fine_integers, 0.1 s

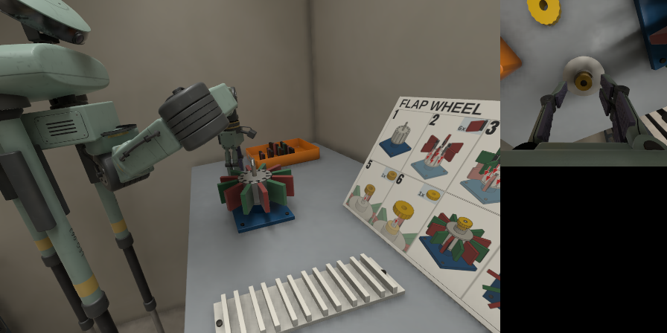R 554 97 62, 0 0 -100, -51 -86 0, 56. Base. Camera 464 -685 349, 16 93 -34, 97 -22 -14
55351,9702,6168,30293,-8252,31,5613,0,0,0

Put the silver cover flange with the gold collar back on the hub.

55351,9701,5368,30305,-8252,41,5611,10,9,3
